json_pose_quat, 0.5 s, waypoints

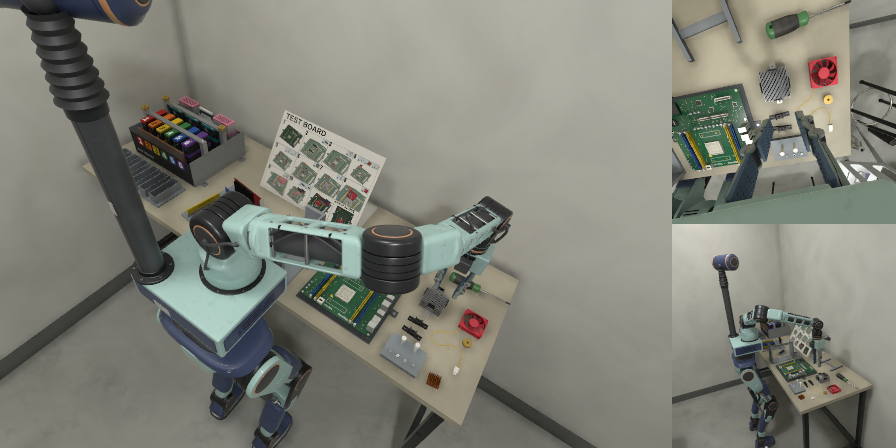R 383 -431 173, 0 1 -100, 8 -100 -1, 41. Base. Camera -313 -425 1009, 61 31 -73, 56 -83 11
{"arm": {"position": [0.383, -0.431, 0.173], "rotation": [0.006, -0.999, -0.038, -0.001], "gripper": 0.041}, "base": [0.000, 0.000, 0.000]}

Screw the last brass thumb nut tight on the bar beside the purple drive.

{"arm": {"position": [0.367, -0.544, 0.108], "rotation": [-0.002, -0.993, -0.115, -0.001]}}
